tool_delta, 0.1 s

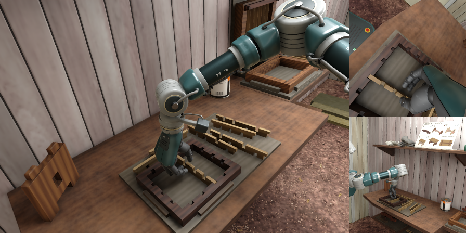R -12 486 488, 39 84 37, -63 54 -56, 19, tips 15 30 125, 24 64 125, 6 64 125, -10 40 66, -22 39 59. Base. Camera 544, -5 55 83, 100 9 0

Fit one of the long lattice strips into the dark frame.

R499496494500500500499t500501500i500500500m500500500r500500500l501500499 B500500500
